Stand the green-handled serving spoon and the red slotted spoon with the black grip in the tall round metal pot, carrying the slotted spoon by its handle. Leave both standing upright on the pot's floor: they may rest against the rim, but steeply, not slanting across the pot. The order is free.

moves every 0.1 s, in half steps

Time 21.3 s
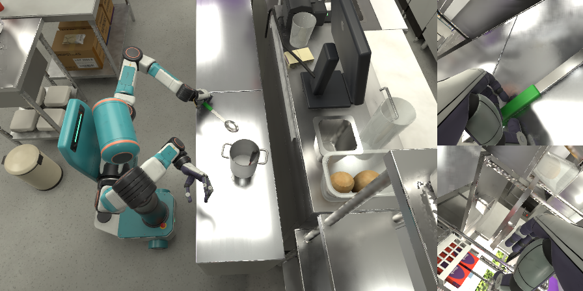C562 R472766333500513401600506501044t515518622i522577623m504577623r488577619l472579607e432702322 L468841495500600500429500430014t517476604i517429605m506464586r491468578l481467570e379774518

Li500505500
Lt500496500i500505500
Li500504500
Lt500498500i501504500
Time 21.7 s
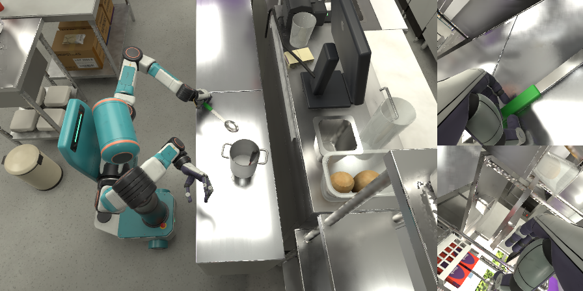C562 R472766333500513401600506501044t515518622i522577623m504577623r488577619l472579607e432702322 L468841495500600500429500430007t517471604i518435605m506463586r491468578l481467570e379774518

Lt500498500i501505500
Lt500501500i500501500
Lt500498499i500502499m500501499r500501498l501500499
R497498501 L499502497t501494497i501505497m500502496r500501496l501501496
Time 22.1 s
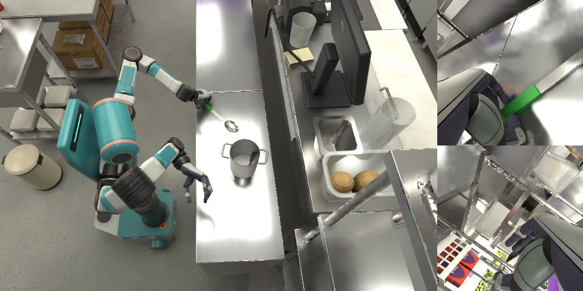C562 R472766333500513401600506501044t515518622i522577623m504577623r488577619l472579607e431702322 L467841495500600500429500430005t518470604i518437605m506464586r491469577l482468569e379774518

Lt500492496i501507496l502501496
Lt500494497m500502496r500501496l502501496
L499500502t500492497i501508497m500502496r500501496l502500496
Lm500502496r500501496l501501496
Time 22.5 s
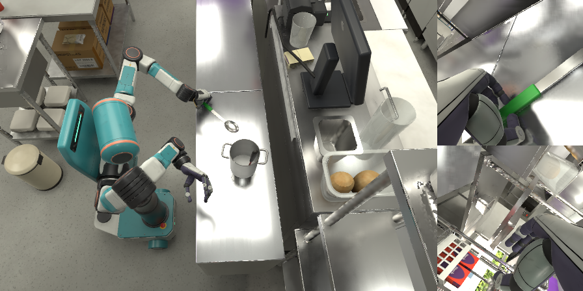C562 R472766333500513401600506501044t515518622i522577623m504577623r488577619l472579607e431702322 L468841494500600500429500430003t518469604i518437604m506466581r491470573l483469564e380774518

Lm500501496r500501496l501501496
L500500500502502501500m500501496r500501496l501501496
L501488496505506504500m501501496r500501496
L505472493510510508500i502509496m501501496r500501496l500500498
